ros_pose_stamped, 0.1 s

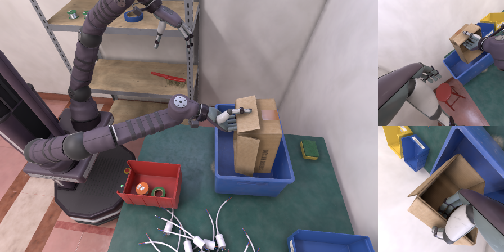R 929 -85 375, 92 10 39, 40 -8 -91, 14, tips 14 24 140, 21 53 140, 3 53 140, -12 50 136, -27 51 121. L 615 169 467, 0 0 -100, -100 0 0, 114, tips 15 24 137, 21 -109 141, 4 -109 140, -13 -110 136, -28 -111 118. Camera 799 -603 933, -10 62 -78, 99 13 -2
right_pose: {position: {x: 0.9285, y: -0.0853, z: 0.3749}, orientation: {x: -0.435, y: 0.342, z: -0.592, w: 0.585}}
right_gripper: {position: 0.0142}
right_thumb: {thumb_x: 0.0144, thumb_y: 0.0238, thumb_z: 0.1400}
right_index: {index_x: 0.0214, index_y: 0.0532, index_z: 0.1399}
right_middle: {middle_x: 0.0034, middle_y: 0.0529, middle_z: 0.1402}
right_ring: {ring_x: -0.0124, ring_y: 0.0501, ring_z: 0.1359}
right_little: {little_x: -0.0274, little_y: 0.0512, little_z: 0.1208}
left_pose: {position: {x: 0.6154, y: 0.1686, z: 0.4667}, orientation: {x: 0.707, y: -0.707, z: 0.000, w: 0.000}}
left_gripper: {position: 0.1142}
left_thumb: {thumb_x: 0.0151, thumb_y: 0.0244, thumb_z: 0.1374}
left_index: {index_x: 0.0210, index_y: -0.1092, index_z: 0.1406}
left_middle: {middle_x: 0.0040, middle_y: -0.1093, middle_z: 0.1405}
left_ring: {ring_x: -0.0125, ring_y: -0.1100, ring_z: 0.1359}
left_little: {little_x: -0.0281, little_y: -0.1111, little_z: 0.1181}

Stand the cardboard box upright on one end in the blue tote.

right_pose: {position: {x: 0.9451, y: -0.0849, z: 0.3197}, orientation: {x: -0.440, y: 0.337, z: -0.594, w: 0.583}}
right_gripper: {position: 0.0003}
right_thumb: {thumb_x: 0.0144, thumb_y: 0.0518, thumb_z: 0.1310}
right_index: {index_x: 0.0196, index_y: 0.0375, index_z: 0.1324}
right_middle: {middle_x: 0.0044, middle_y: 0.0432, middle_z: 0.1355}
right_ring: {ring_x: -0.0117, ring_y: 0.0465, ring_z: 0.1337}
right_little: {little_x: -0.0275, little_y: 0.0519, little_z: 0.1208}
left_pose: {position: {x: 0.6152, y: 0.1684, z: 0.4668}, orientation: {x: 0.707, y: -0.707, z: 0.000, w: 0.000}}
